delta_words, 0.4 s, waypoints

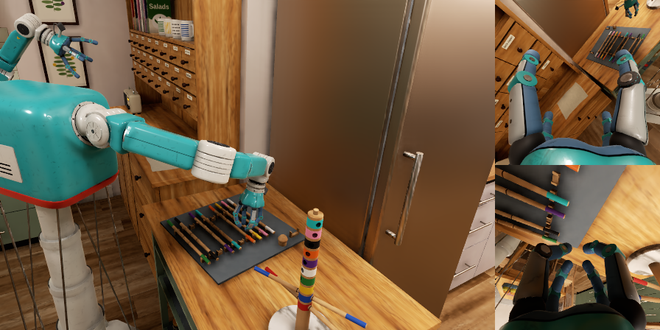R 8 645 955, -22 96 -17, 28 -10 -95, 27, tips 0 -20 123, 20 0 123, 0 20 123, -20 0 123. L -618 173 1354, 83 55 11, 22 -14 -97, 126, tips 0 73 123, 73 0 123, 0 -73 123, -73 0 123. Base. Camera 1628, 1 41 91, 100 -2 0

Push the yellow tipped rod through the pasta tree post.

R left 5 down 19 away 58 tipnear 2 cw 36 tipright 1 open 1t500500500i500500500m500500500r500500500 L right 0 B500500500
